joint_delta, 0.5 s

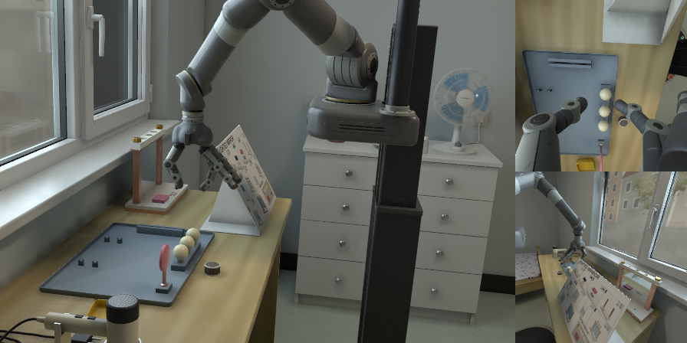R joints -63 57 -56 124 60 54 121, 476 104 189, 0 -1 -100, -100 0 0, 47, tips 0 -36 176, 30 125 157, 0 34 178, -30 125 157. Torso joints 903. Base. Camera 86 1724 653, 12 -96 -25, -99 -14 5

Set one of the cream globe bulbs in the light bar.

R484568568486619464491501t500500500i500499501m500500500r500499500 B500500500
